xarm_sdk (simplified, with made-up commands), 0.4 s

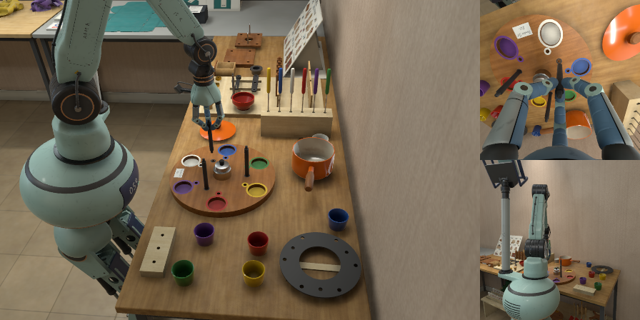R 301 156 160, 3 -1 -100, 71 70 1, 7, tips 0 -12 146, 9 6 146, -10 6 146. Base. Camera 518 -928 882, -9 78 -62, 100 9 -3
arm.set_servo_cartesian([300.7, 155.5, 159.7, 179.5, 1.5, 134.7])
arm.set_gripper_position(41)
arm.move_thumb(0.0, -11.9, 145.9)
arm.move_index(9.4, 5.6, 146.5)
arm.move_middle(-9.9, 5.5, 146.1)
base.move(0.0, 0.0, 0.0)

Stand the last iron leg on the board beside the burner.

arm.set_servo_cartesian([302.7, 153.8, 147.1, 179.4, 1.5, 134.7])
arm.set_gripper_position(0)
arm.move_thumb(0.0, 2.1, 138.6)
arm.move_index(-7.6, -5.4, 134.5)
arm.move_middle(7.4, -4.2, 134.7)
